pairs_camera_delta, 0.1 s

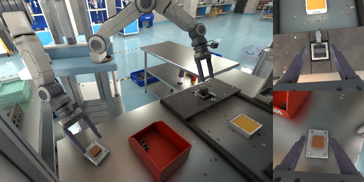R -175 201 524, 58 81 9, -58 49 -65, 64. L 377 -71 723, 28 95 13, -87 31 -38, 60. Camera 521, -5 -82 -57

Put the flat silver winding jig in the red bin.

R: position x=+0 y=+1 z=+0 rotation rx=-0.2 ry=+0.0 rz=+0.0 grip=-1
